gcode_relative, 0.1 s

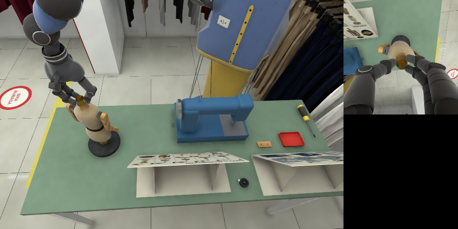R 898 -268 358, 0 -1 -100, 47 -88 1, 21, tips 0 -22 177, 15 21 178, -15 21 178. Base. Camera 1094 238 904, -49 -30 -82, -55 83 3

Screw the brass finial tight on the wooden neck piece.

G91 G1 X0.0 Y0.0 Z0.0 A0.0 B0.0 C-5.9 S5.2
